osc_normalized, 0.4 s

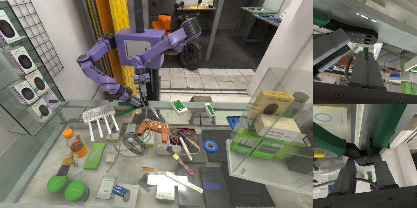R 488 111 1031, -32 60 -74, -88 -47 0, 34. L 450 144 1065, 58 31 -75, -47 88 0, 4. Base. Camera 1098 389 1608, -72 -19 -67, -25 97 -1

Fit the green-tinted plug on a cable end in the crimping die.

[0.000, 0.000, 0.000, 0.000, 0.000, 0.000, 0.28, 0.002, -0.002, -0.035, -0.002, -0.006, 0.003, 0.99, 0.000, 0.000, 0.000]
